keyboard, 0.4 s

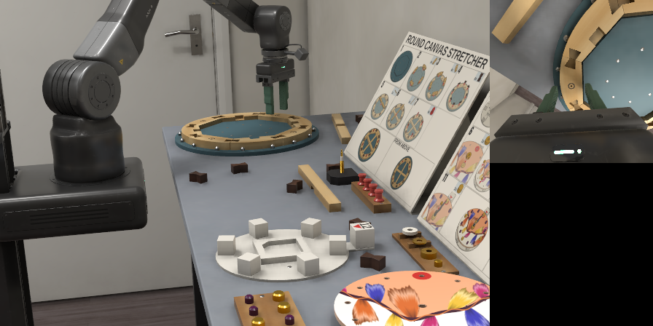R 63 440 2075, 0 100 0, -59 0 -81, 53. Base. Camera 488, -1 27 96, 100 5 0

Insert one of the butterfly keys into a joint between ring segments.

> d40 r32 s10 k1 e1 l1 x12
